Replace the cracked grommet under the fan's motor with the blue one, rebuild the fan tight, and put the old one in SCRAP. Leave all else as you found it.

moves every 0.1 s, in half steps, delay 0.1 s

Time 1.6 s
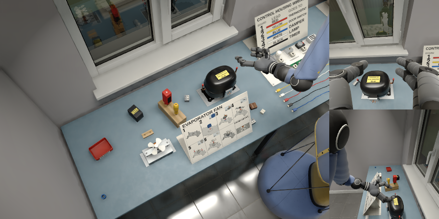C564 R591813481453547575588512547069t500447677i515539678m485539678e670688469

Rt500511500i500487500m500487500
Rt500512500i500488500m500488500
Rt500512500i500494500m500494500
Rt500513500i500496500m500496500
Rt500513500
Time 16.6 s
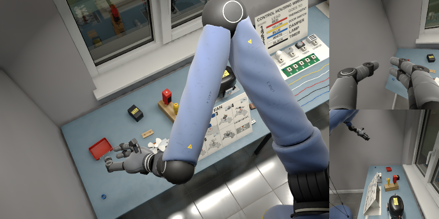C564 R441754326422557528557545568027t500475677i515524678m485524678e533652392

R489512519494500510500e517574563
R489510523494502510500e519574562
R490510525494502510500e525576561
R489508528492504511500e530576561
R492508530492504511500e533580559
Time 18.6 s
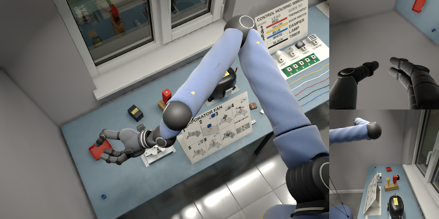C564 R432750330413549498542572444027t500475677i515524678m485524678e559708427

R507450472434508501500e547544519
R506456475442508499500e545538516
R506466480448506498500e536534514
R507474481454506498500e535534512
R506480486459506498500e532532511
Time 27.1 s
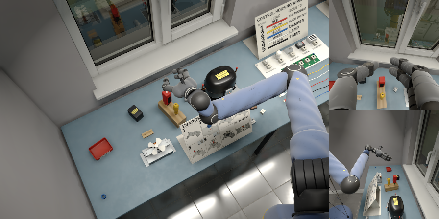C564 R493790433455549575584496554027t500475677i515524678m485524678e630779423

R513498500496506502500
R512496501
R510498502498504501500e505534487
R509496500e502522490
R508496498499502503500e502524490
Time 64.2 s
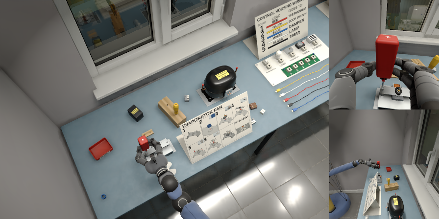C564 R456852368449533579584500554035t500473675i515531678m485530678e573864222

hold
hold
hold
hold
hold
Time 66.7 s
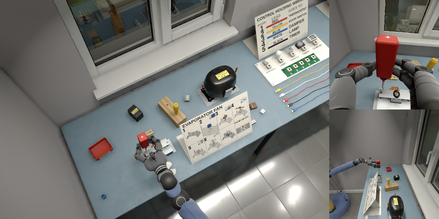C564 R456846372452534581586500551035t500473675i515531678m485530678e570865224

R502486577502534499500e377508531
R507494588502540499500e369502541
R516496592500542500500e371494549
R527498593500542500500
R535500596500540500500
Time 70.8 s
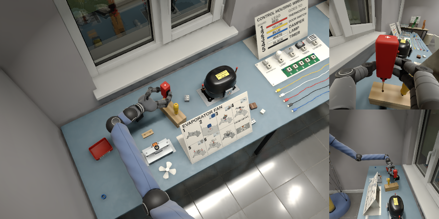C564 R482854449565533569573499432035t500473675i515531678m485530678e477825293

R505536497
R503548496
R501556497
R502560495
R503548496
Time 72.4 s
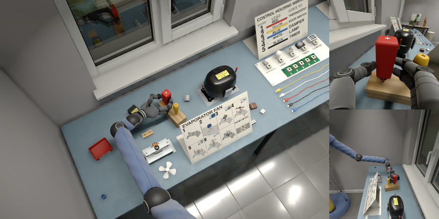C564 R482872449565534569573499432042t500469676i515534678m485533678e477824294

Ri500502500m500503500
hold
hold
R503492496499500503500
R503472496495500507500e501494511
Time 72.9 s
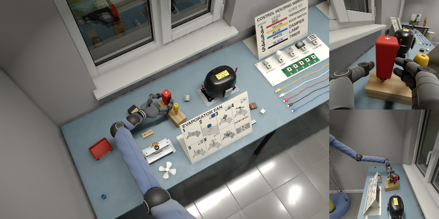C564 R482872449565534569573499432051t500463676i515537678m485537678e477824295

R504450498490500511500
R507440501485500514500
R507446501482502518500
R508450503480502519500e464454522
R508456503482502518500e455446522
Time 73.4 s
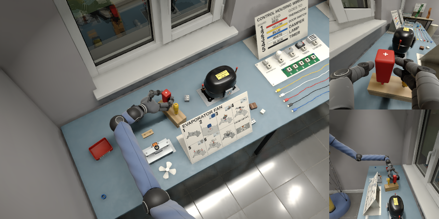C564 R482861449560549563573500431051t500462676i515537678m485537678e474821295

R507472501488502512500e469458519
R504488498
hold
hold
Rt500503500i500496500m500496500
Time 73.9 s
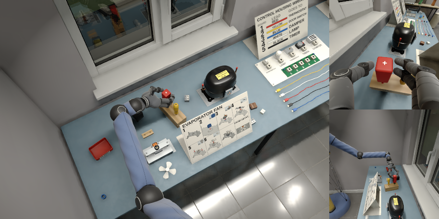C564 R483858450556558559572500431051t500462676i515537678m485537678e470817296

Rt500504500i500495500m500495500
Ri500495500m500495500
Rt500504500i500495500m500495500
Rt500504500i500496500m500496500
Rt500500501i500499500m500499500
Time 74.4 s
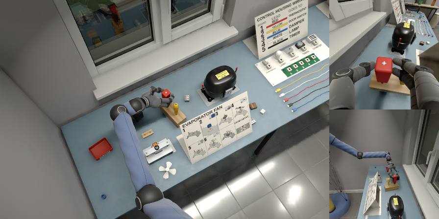C564 R483858450557558559572500431041t500467676i515531678m485531678e470817296

Rt500504499i500496499m500497499
Rt500509498i500493498m500494498
R504496498500498500500t500511497i500492498m500492498
R505496497500486500500i500492498
R506496495500472500500t500511497i500490498m500491498
R508496494500464500500
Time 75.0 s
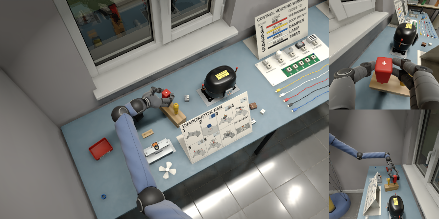C564 R483858450551558564578500438037t500469676i515529678m485529677e473823291

R508496494501462502500
R509496496501462502500i500491498
R509496496502462499500
R507496497502462499500
R507496497503462501500
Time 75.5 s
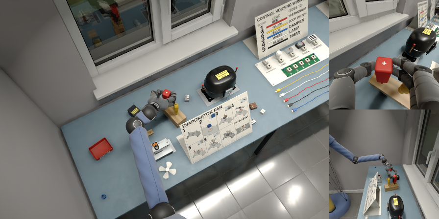C564 R484857449527558577594500467037t500469676i515529678m485528678e485838279

R509496496501462502500e561544475
R509496496501462502500
R508496498501462502500
R508496498503462501500
R508496498503460501500t500510497i500492498m500493498
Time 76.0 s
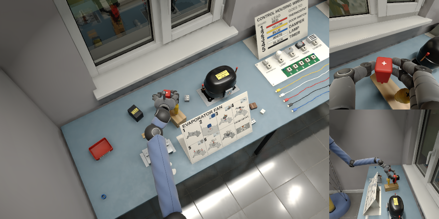C564 R485857449500558582600500500037t500469676i515529678m485528678e498848271

R507496497501460502500
R508496498501462502500
R508496498501462502500
R508496498501462502500
R508496498501462502500
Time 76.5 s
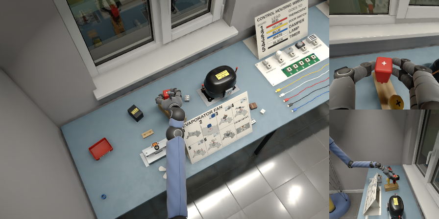C564 R485857449473558577594500533037t500469676i515529678m485528678e498848270

R506496499501462502500
R507496501501460502500e462454563
R505496502499460503500
R507494501499462503500
R505494502499462503500
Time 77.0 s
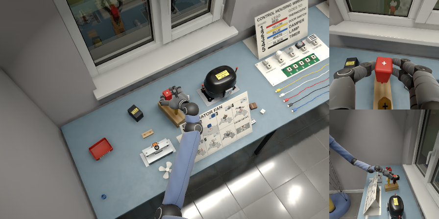C564 R486858450449557564579500562037t500469676i515529678m485528678e487836284

R503494501498464501500
R502494499498476501500
hold
R501494497
hold
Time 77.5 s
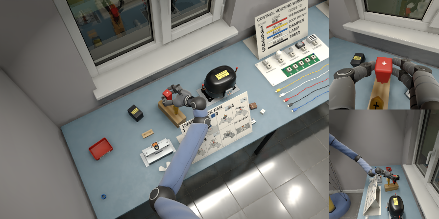C564 R486858450439557555567500574037t500469676i515529678m485529678e483826297

Rt500508498i500493498m500494499
R504492498t500503500i500498500m500498500
R505486496t500499500i500501500m500501500
R510458489500508500500t500498500i500502500m500502500
R516432479500518500500t500497500i500503500m500503500
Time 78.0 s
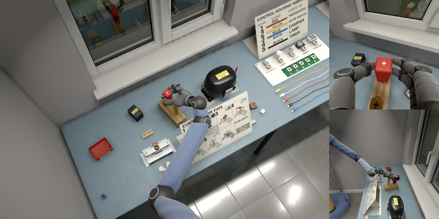C564 R486856449440558555567500574040t500467677i515530678m485530678e482826297

R513428463498522496500t500496500i500505500m500504500
R502442448494520492500t500488500i500513500m500512500
R483468428489516487500t500481500i500520500m500520500
R470492415486512485500t500475500i500525500m500526500
R461514410481510483500t500472500i500527500m500528500
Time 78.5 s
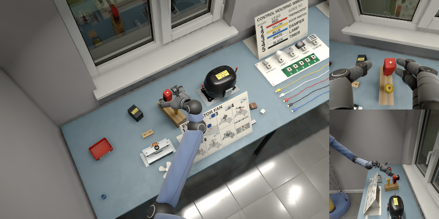C564 R485843434455566560579499561077t500449677i515549679m485549679e485839277

R457526412477508484500t500473500i500528500m500528500
R456534414476506487500t500471500i500523500m500523500
R456534414476506487500t500480501i500524499m500524499
R458534414475506485500
R461536415475506485500t500494499
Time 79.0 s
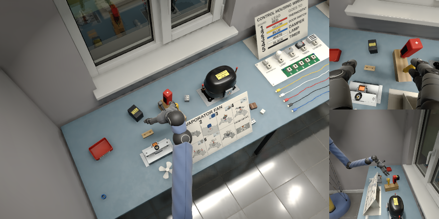C564 R473853411470583547584500555152t500412678i515588678m485588678e509854264

R474540415476504487500t500495499e541516489
R488546415475504485500t500497499e524510486
R498552417473504486500e519508484
R503554419473504486500e519508484
R505556418473504486500e514510482
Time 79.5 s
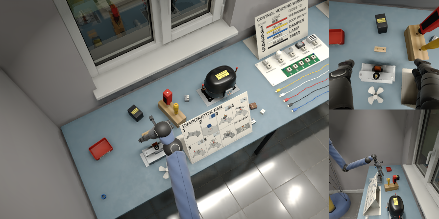C564 R470865391482593531586500551152t500408677i515590678m485590678e519858260

R505550422475504485500e513508485
R505530451484502490500e504502494
R502510481e495496503
Re491496509
hold
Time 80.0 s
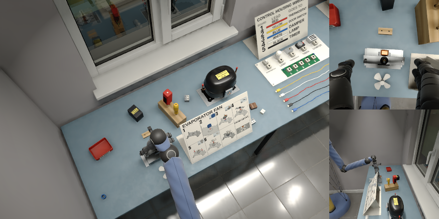C564 R470874378490598519587499549152t500408677i515590678m485590678e523860255

hold
hold
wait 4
R502498499
hold
hold
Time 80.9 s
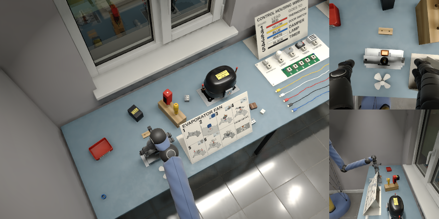C564 R470874378490598518587499549152t500408677i515590678m485590678e522860255

hold
R499512503488500494500
R497528508477500489500
R496536511473498486500
R497536508476498487500
R499530503
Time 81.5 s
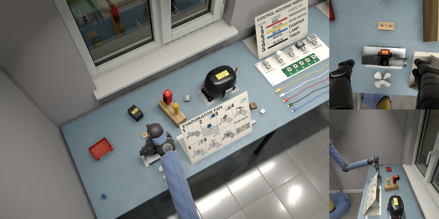C564 R470880380497600506587500549152t500408677i515590678m485590678e519858262

R500524500495500498500
R503522496
R501522497
R501514497
R502504499
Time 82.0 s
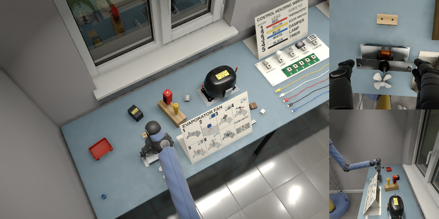C564 R469888380500600499587501549152t500408677i515590678m485590678e519857265

hold
hold
Rt500504500i500495500m500495500
Rt500505500m500494500
Ri500495500
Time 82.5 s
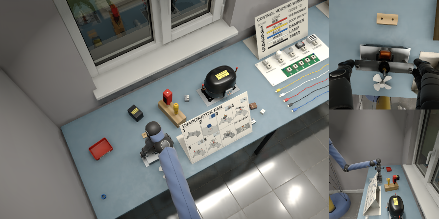C564 R469889380500600499587501549151t500412677i515586678m485586678e519857265

Rt500504500i500495500m500495500
Rt500504500
Rt500503501i500497501m500497501
Rt500513504i500491503m500490503
Rt500523506i500483505m500482505
R501494497t500525505i500481504m500481504
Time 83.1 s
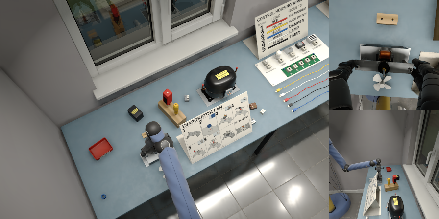C564 R469889380500600499587501549145t500415677i515583678m485583678e519857265

R501490497t500526505i500480504m500480504
R502486499t500526505m500479504
R502486499
R502488499t500525504m500480503
R501490497
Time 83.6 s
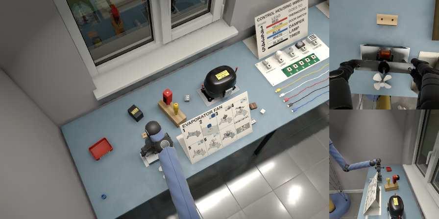C564 R469887380500600499587501549143t500415678i515582679m485582679e519857265

R502490499t500524504i500482503m500481503
R502492499t500523504i500483503m500483503
R502490499t500521504i500485503m500484503
R503486496t500519504i500486503m500486503
R503478496503500501500t500517504i500488503m500487503
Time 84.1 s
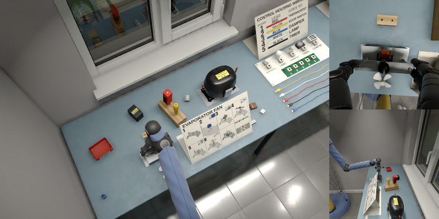C564 R469886380500600499587501549144t500415677i515582678m485582678e518857265

R503462496509500505500t500516504i500489503m500488503
R503446496517500507500t500515504m500489503
R503446496520500508500t500514504i500490503e503506479
R506458490515500508500e501508475
R520482464t500515504i500489503m500488503e508512461
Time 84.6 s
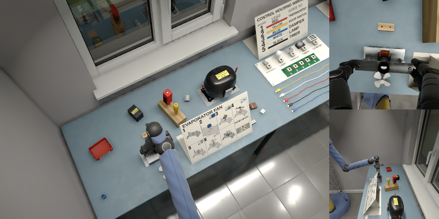C564 R469875380495599511587499549144t500415677i515582679m485582678e519858260

R536506436500502500500t500517504i500487503m500487503e520518446
R542532422496502495500t500518504i500486503m500486503
R544548421494500496500t500519504m500485503
R543556424492500497500
R541560425492500497500
